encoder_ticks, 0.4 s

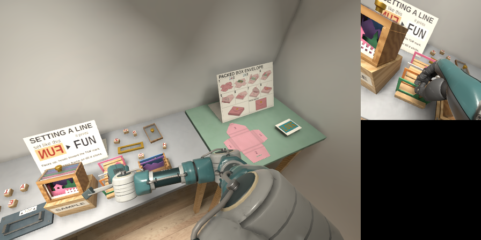R joints 22 37 -57 108 -4 -69 93, 509 -89 98, 20 23 -95, 90 -42 9, 0, tips 15 41 125, 23 54 125, 6 54 126, -9 40 61, -21 40 55. Torso joints 872. Base. Camera 108 -63 775, 47 -51 -72, -74 -68 0
2295,2465,1405,3272,2008,1265,3109,0,15,41,125,23,54,125,6,54,126,-9,40,61,-21,40,55,872,0,0,2048

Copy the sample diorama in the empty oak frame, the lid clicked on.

2312,2477,1424,3328,2043,1212,3085,0,16,51,122,23,51,123,6,48,123,-10,41,57,-21,41,52,872,0,0,2048
